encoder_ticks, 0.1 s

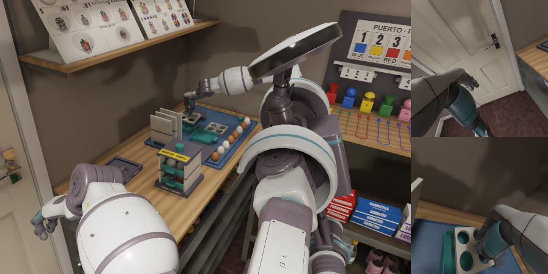R joints -37 92 40 96 41 -47 73, 649 -754 115, 9 -12 -99, 76 -63 15, 0, tips 21 43 153, 25 69 155, 9 56 79. L joints 84 94 -54 133 70 -65 45, 547 417 304, 1 0 -100, -100 -1 -1, 119, tips 22 14 152, 30 -130 154, 6 -130 154. Torso joints 472. Base. Camera 99 837 931, 23 -83 -51, -95 -29 5
1632,3095,2504,3138,2514,1512,2882,0,21,43,153,25,69,155,9,56,79,2999,3122,1438,3563,2845,1309,2561,119,22,14,152,30,-130,154,6,-130,154,472,0,0,2048

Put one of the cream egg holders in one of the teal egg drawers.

1621,3116,2493,3136,2499,1522,2919,0,23,60,148,28,51,149,9,56,78,2999,3123,1438,3564,2846,1310,2562,119,22,14,152,30,-130,154,6,-130,154,472,0,0,2048
